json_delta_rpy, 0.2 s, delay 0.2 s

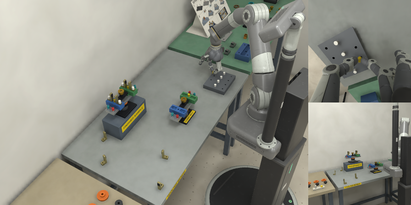R 534 -249 87, 1 0 -100, 95 -31 1, 6, tips 0 -16 175, 30 105 171, 0 13 177, -30 105 172. Base. Camera -455 1213 1494, 53 -49 -69, -72 -69 -6

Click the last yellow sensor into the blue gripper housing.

{"arm": {"position": {"x": -8.8, "y": 51.9, "z": 25.4}, "rotation": {"roll": -0.1, "pitch": -0.3, "yaw": 3.4}, "grip": 0.00, "thumb": {"thumb_x": 0.0, "thumb_y": 1.0, "thumb_z": 0.0}, "index": {"index_x": 0.0, "index_y": -2.6, "index_z": 1.3}}}
